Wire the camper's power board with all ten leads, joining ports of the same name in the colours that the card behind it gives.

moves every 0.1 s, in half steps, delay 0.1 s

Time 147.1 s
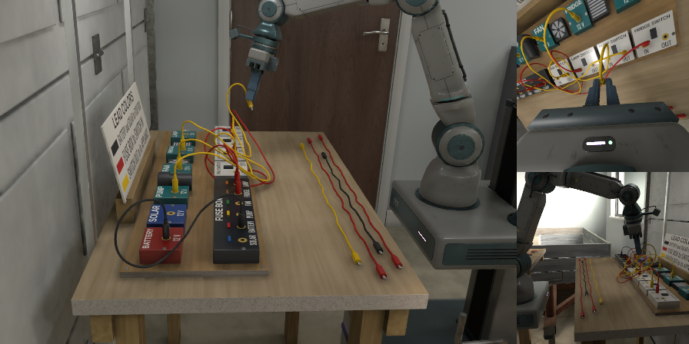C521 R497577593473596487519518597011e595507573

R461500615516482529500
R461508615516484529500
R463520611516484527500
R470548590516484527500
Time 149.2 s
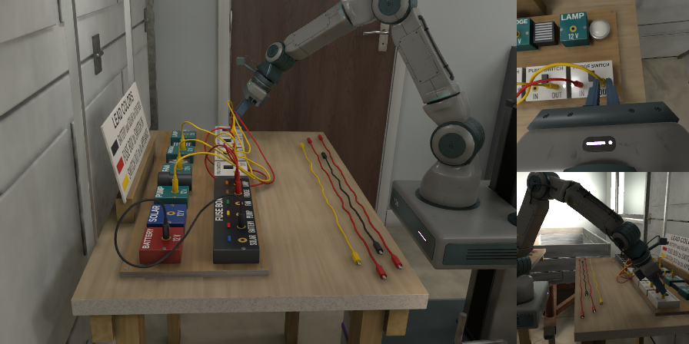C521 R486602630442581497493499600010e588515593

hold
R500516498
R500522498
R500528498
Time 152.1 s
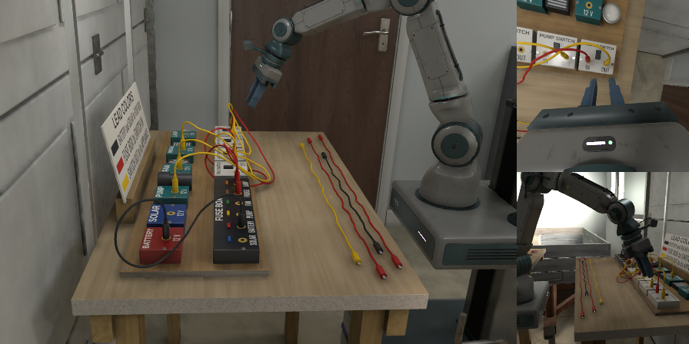C521 R499588627459591506471480594021e596508583

R533476486525478478500
R535480482523478478500
R537484482523478478500
R537488480525478478500
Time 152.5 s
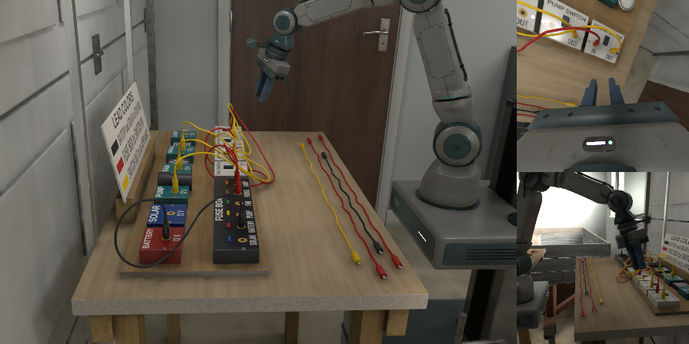C521 R507583624472594517453471583021e599506578

R537492478525478478500
R536496476525478478500
R538500475523478478500
R536506476523478478500
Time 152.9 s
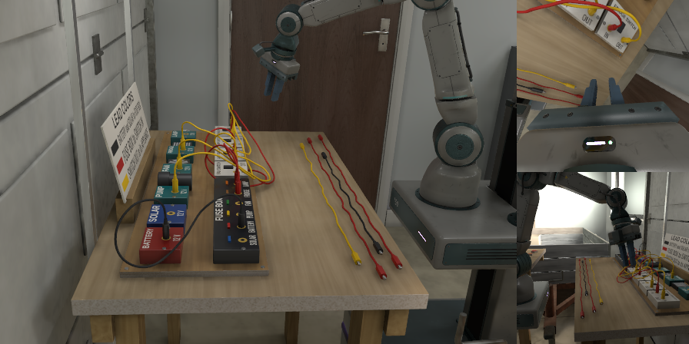C521 R514582619483594530436466569021e603504574

R536510476525478478500
R535514476525476478500
R535518476525476478500
R531522480523478478500
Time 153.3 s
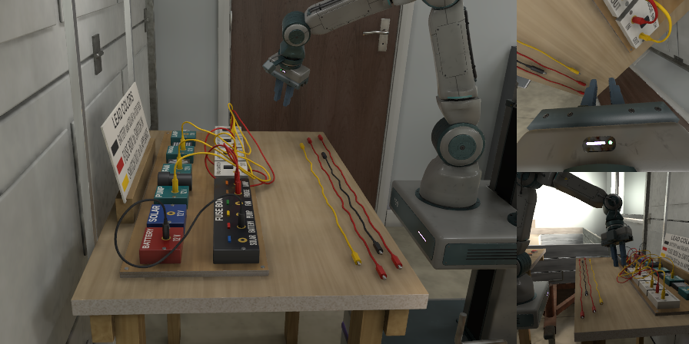C521 R522584614491589544420467551021e607503570

R529526480523478480500
R529528482523478478500
R529530482525478478500
R527532484525478478500
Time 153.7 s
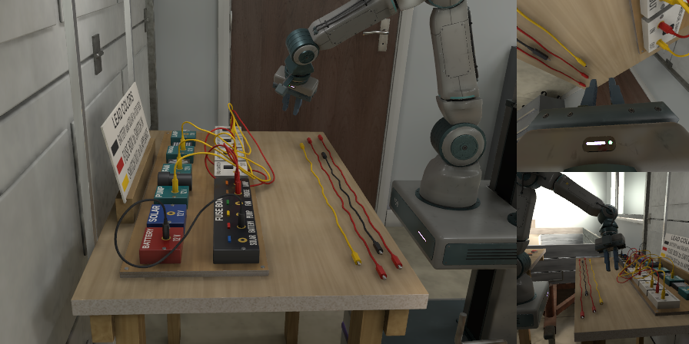C521 R528589610496582557409473532021e608502568

R525534486525478480500
R523534486523478478500
R523536486523478478500
R521536489525478478500
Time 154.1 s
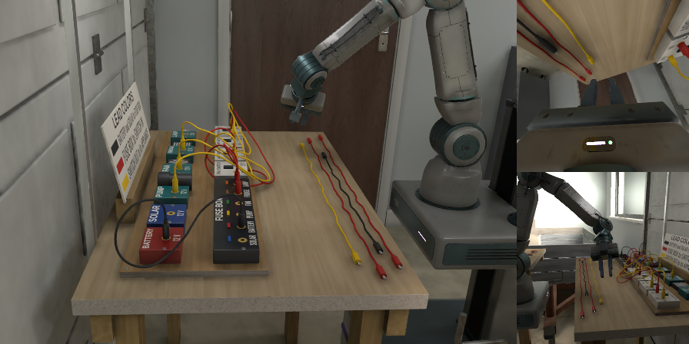C521 R533597607497571570402484513021e605503565

R521538491525478480500
R523540490521482483500
R523540488517484485500
R513526491
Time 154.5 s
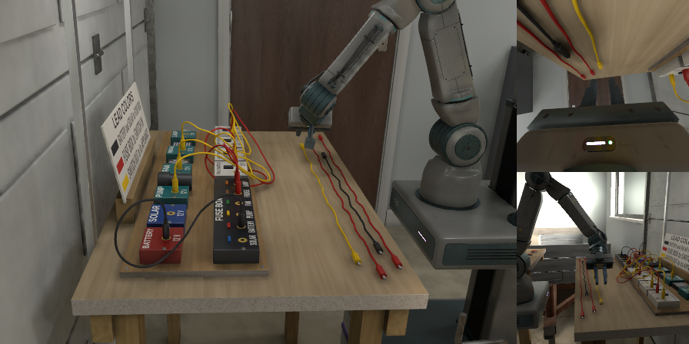C521 R537605604495559580400496497021e599505563

R504510496504496496500
hold
hold
R498512530500502500500
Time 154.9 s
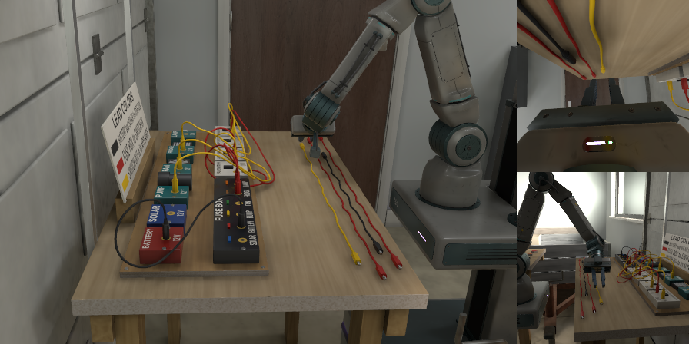C521 R538607603494557582400500493021e596506561

R496524558500504500500
R496532564
R497532546
R498532528
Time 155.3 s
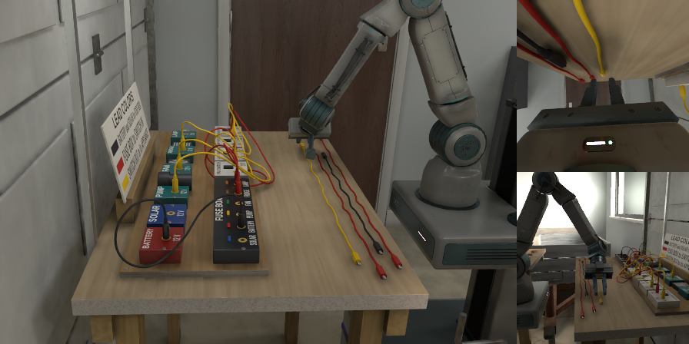C521 R537612614496557582400500495021e592508564

R499530516
R500518506
R500508502
hold
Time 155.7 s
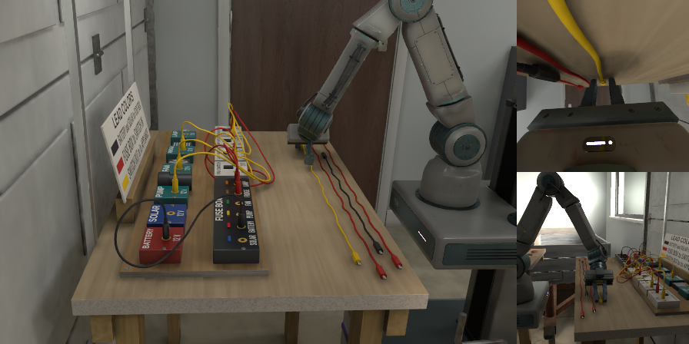C521 R537617616496556582400500495021e587510565

hold
R500506500498502500479
hold
hold
hold
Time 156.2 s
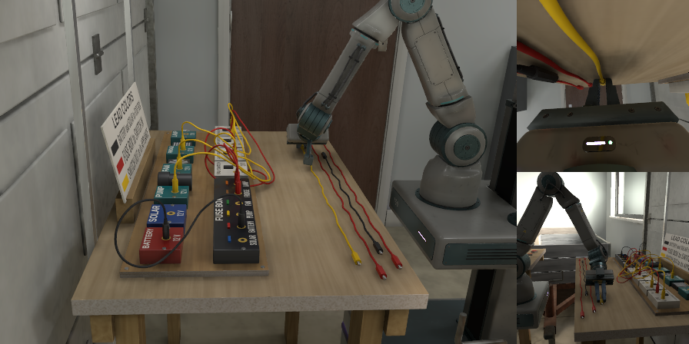C521 R537617616496556582400499496011e587510565

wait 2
R498480498492504503500
R491456493487510509500
R483440487481516517500
R477442481479520519500
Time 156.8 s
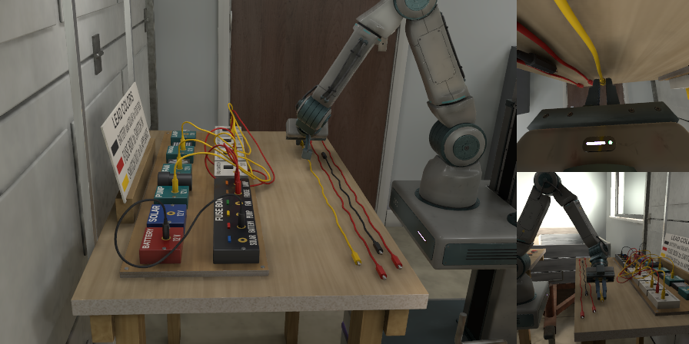C521 R536612616497560580400496499011e592508565

R473446480477522520500
R473448478475522522500
R471450478475522522500
R471450478477522522500
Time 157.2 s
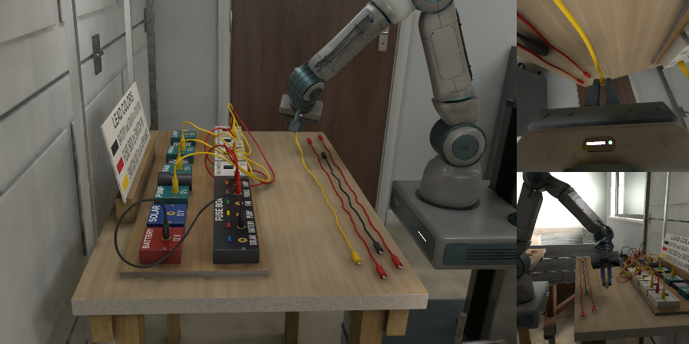C521 R531601612498572569403483516011e601505566

R468454476477522520500
R468456476477522520500
R466458474475522522500
R464460472475522522500
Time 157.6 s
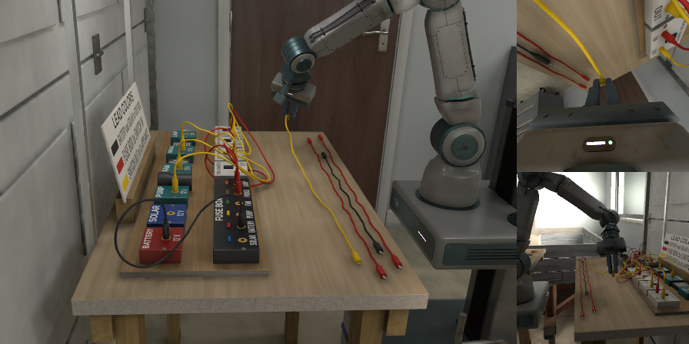C521 R525591607497582557410473534011e605503567

R462466470475522522500
R462472470477522522500
R462476468477522520500
R460478467475522520500
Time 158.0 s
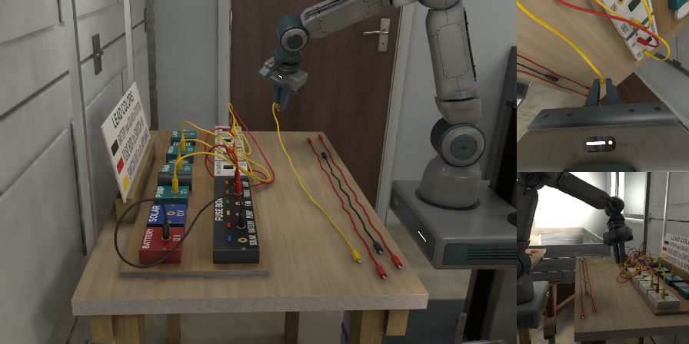C521 R517584601491590543422467553011e605503568

R458482467475522522500
R460486467477522522500
R460490467477522522500
R460494467475522522500
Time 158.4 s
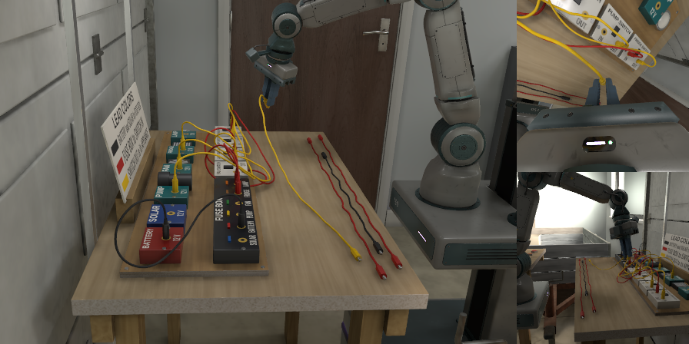C521 R509579594483594529437467570011e603504568

R460496467475522522500
R462498464475522522500
R462502464477522522500
R462504466477522522500
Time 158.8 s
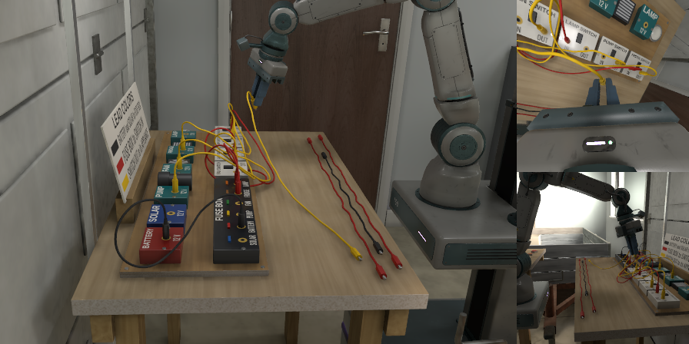C521 R500579587471595516454472584011e602504568

R464512468475522520500
R466518470475522520500
R470528474475522522500
R475536480477522522500
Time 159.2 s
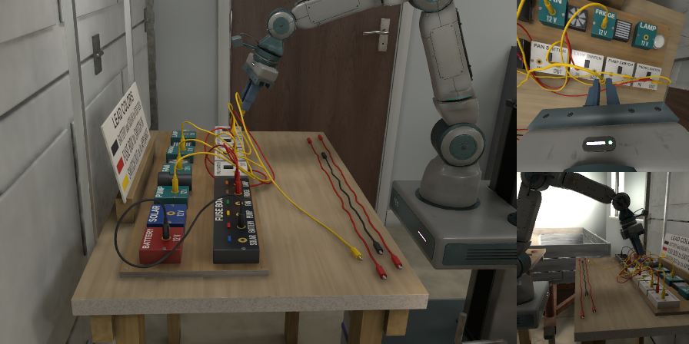C521 R493581580459591505472482594011e601505569

R483546489477522522500
R492554495477522520500
R498560500483516515500
R500562502491508509500
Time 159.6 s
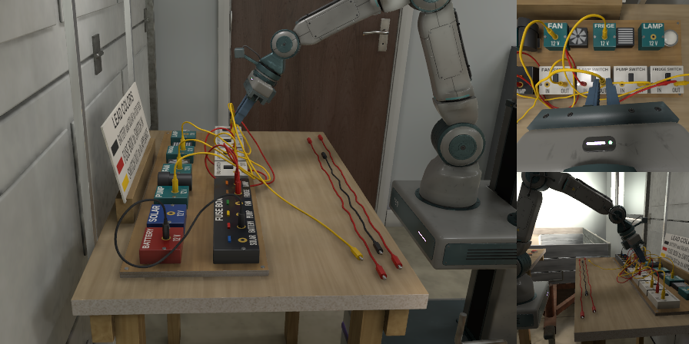C521 R489590577446584498489495599011e600505570

R502542502
hold
hold
hold
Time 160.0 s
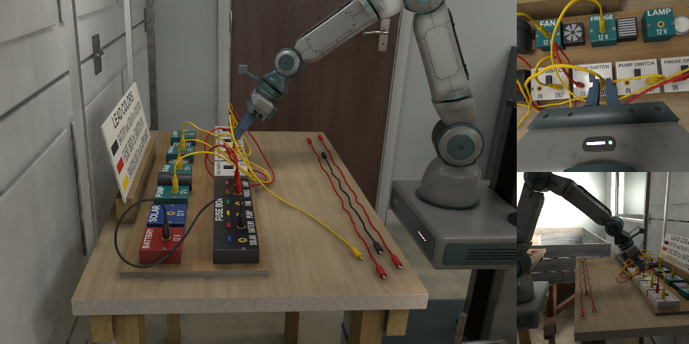C521 R489599577443582497493499600011e597506571

R500512500
R502524498
R500526500
R500518500
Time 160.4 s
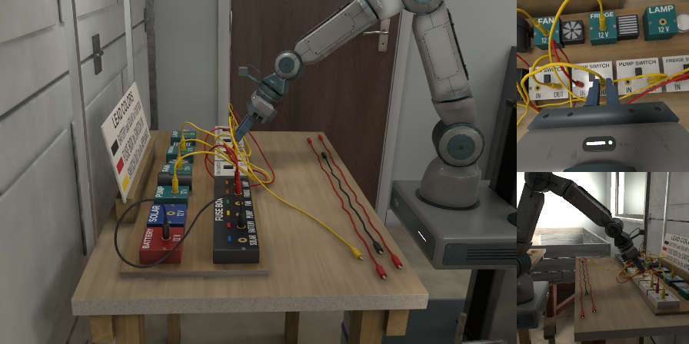C521 R489601577443582497493499600011e596506572

R500516500
R502516500
hold
hold
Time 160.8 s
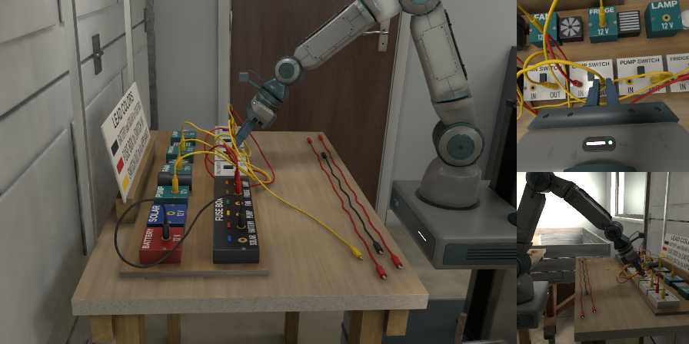C521 R489604577442581497493499600011e595507573

hold
R500518500
R502524500
R502528500
R500532500
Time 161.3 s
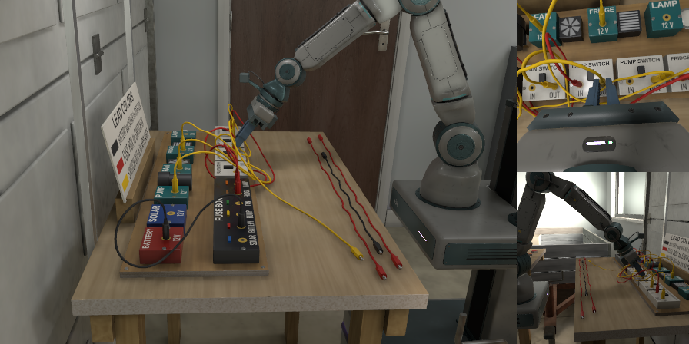C521 R489604577441581497493499600011e594507573

hold
R502524500
hold
hold
R502510500
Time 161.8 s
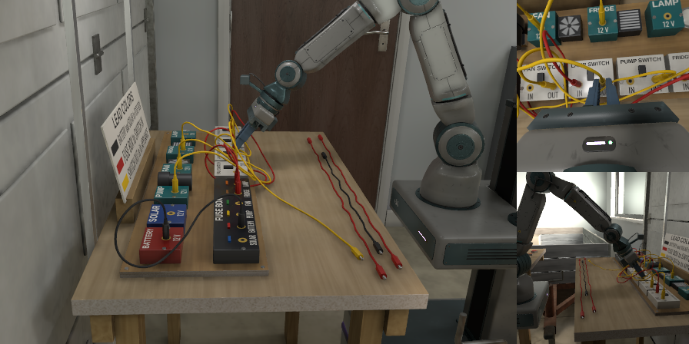C521 R489605577440580497493499600011e594507573

R502498500
R502496500
hold
hold
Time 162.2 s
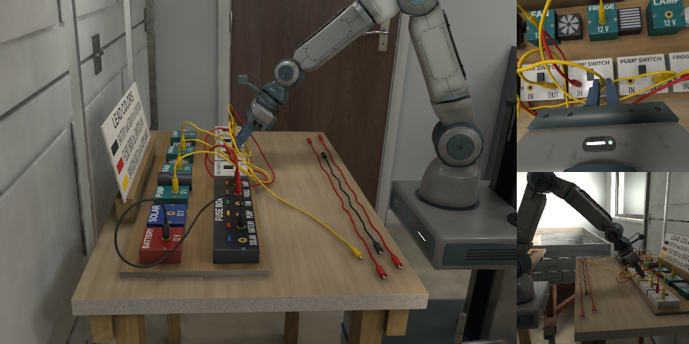C521 R489605577443582497493499600011e594507573

R502496500500500500511
hold
hold
hold
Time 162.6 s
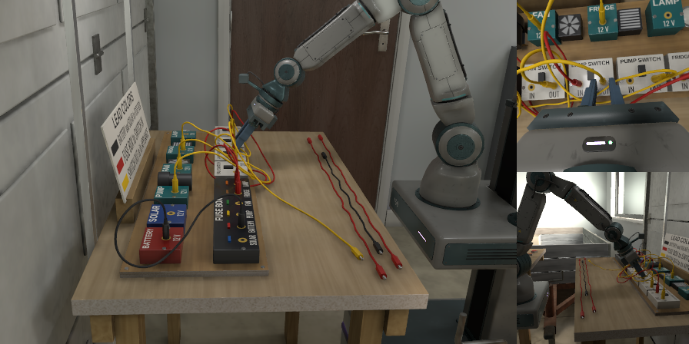C521 R489605577443582497493499600022e594507573

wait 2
R520472497500502500500
R540442491498504498500
R549426479491508489500
R546434469484516477500
